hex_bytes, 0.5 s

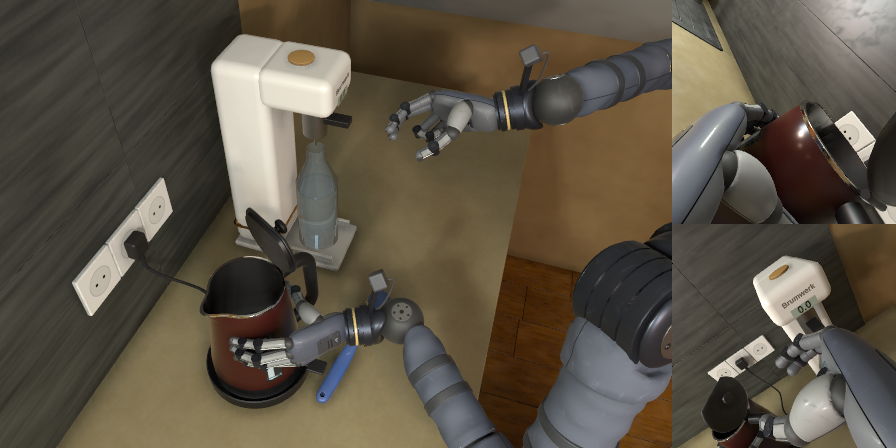R 108 554 717, -76 37 -53, -57 0 82, 52, tips 15 14 125, 24 81 126, 6 80 125, -10 40 66, -21 39 59. L -121 777 560, -85 9 52, 52 1 85, 96, tips 16 22 117, 21 -110 121, 4 -111 123, -13 -113 118, -28 -105 102. Camera 932, 0 71 70, 100 0 0

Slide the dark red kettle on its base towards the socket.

80080080080080080074280080080080080080080080080080080080080080080081D6B08D88D17FB7EF0007F68117FD8008008008008008008007F2800800800800
